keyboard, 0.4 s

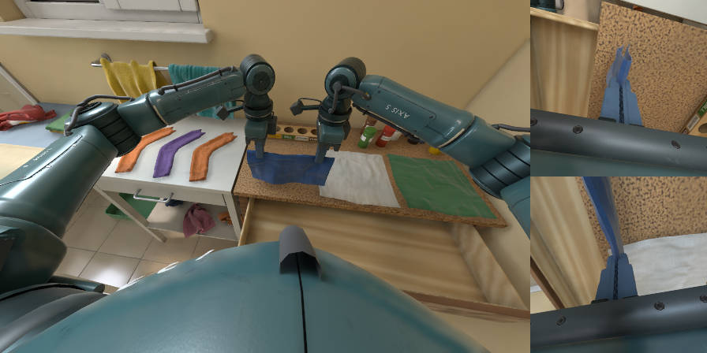R 153 347 364, 0 100 0, 14 0 99, 2. L -15 348 385, 1 100 0, 15 0 99, 2. Base. Camera 1272, 0 76 65, 100 0 0

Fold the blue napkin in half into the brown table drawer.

R> d7 f10 s44 x2 L> d7 f9 s44 x2
